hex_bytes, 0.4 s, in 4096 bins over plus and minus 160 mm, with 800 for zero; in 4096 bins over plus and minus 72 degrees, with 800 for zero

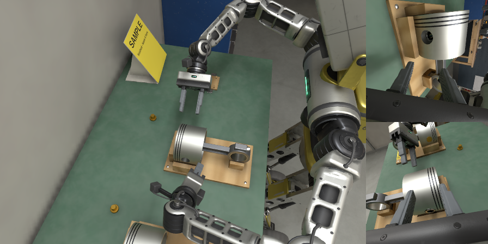R 16 703 568, -17 50 -85, -97 6 24, 44. L 32 770 368, 26 55 79, 43 -80 41, 48. Base. Camera 878, -1 81 59, 100 1 0

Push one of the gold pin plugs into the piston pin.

8108047F680180F80498FB505275A5AA085A8AB90A800800800
